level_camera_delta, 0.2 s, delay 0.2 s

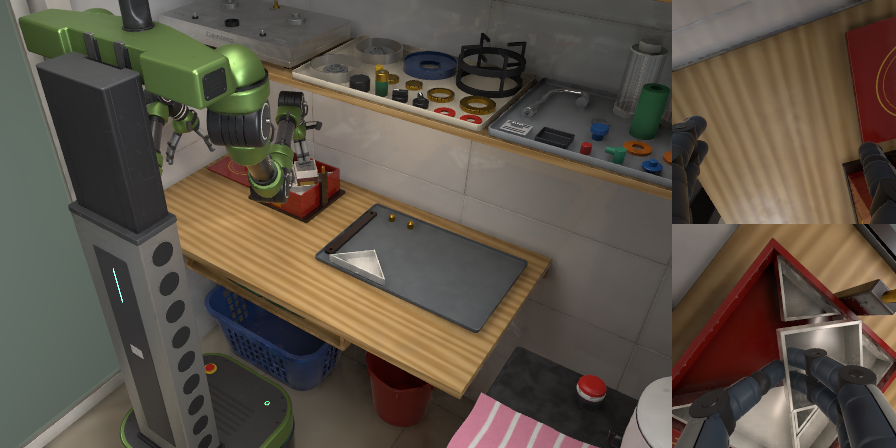R -115 1052 1803, 18 97 -16, 13 -18 -97, 0, tips 0 -6 145, 12 8 146, -12 8 146. L -496 1021 1807, 0 100 0, 86 0 52, 126, tips 0 75 145, 12 -74 147, -12 -74 147. Base. Camera 1183, 0 59 81, 100 1 0

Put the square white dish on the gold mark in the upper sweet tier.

R506525489500500500500t500522488i500481490m500479489 L500500500 B500500500
